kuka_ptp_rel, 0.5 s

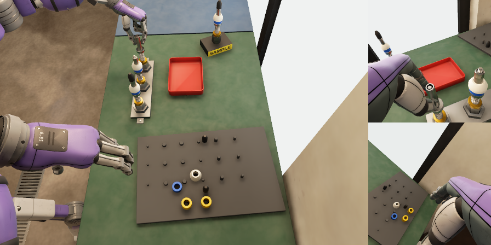R joints 134 30 -66 118 -97 110 -97, 418 -46 381, 0 0 -100, 100 0 0, 96, tips 15 -12 123, 21 106 124, 4 106 125, -13 107 122. L joints 99 79 -76 64 124 -62 -30, 507 503 149, -4 -34 -94, -98 18 -3, 2, tips 17 -36 124, 16 -61 125, 6 -45 63, -10 -43 56. Torso joints 442. Base. Camera 558 -250 806, 6 51 -86, 98 -18 -4

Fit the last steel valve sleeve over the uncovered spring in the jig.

L: PTP_REL {A1 -0.67, A2 -0.16, A3 -0.07, A4 -0.30, A5 0.48, A6 0.50, A7 -0.62}
L: GRIP(0.0)
L: SET_thumb({thumb_x -1.6, thumb_y 2.5, thumb_z 0.6})
L: SET_index({index_x -0.4, index_y -1.6, index_z 0.5})
